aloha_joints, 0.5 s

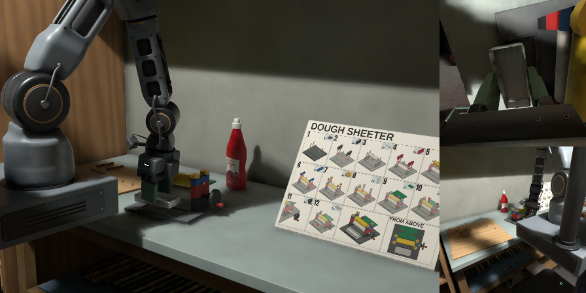R joints 17 28 140 38 17 26, 337 -50 62, 3 18 -98, 98 17 6, 45. Torso joints 450. Base. Camera -605 -1067 483, 74 64 -22, 66 -75 0
[0.303, 0.482, 2.445, 0.668, 0.302, 0.445, 0.48, 0.450, 0.000, 0.000, 0.000]

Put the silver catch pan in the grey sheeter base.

[0.248, 0.528, 2.391, 0.580, 0.261, 0.583, 0.44, 0.450, 0.000, 0.000, 0.000]
